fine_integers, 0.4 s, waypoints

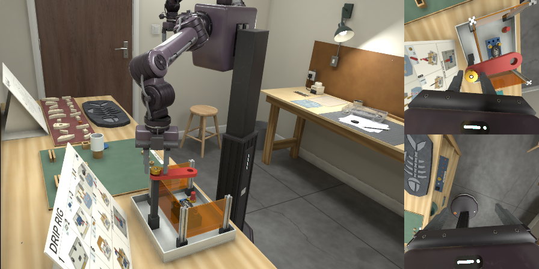R 504 -182 394, 0 0 -100, 0 -100 0, 110. L -227 730 211, 0 1 -100, -73 -68 0, 40. Base. Camera -758 1318 655, 51 -77 -39, -81 -58 8
50395,-18241,39355,31412,-3,-26,11000,-22718,72956,21067,-28764,12442,105,3989,0,0,0

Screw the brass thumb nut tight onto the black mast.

50388,-18230,39313,31419,-1,-43,11000,-22727,73055,20936,-31015,4461,92,3989,-2,-10,-2
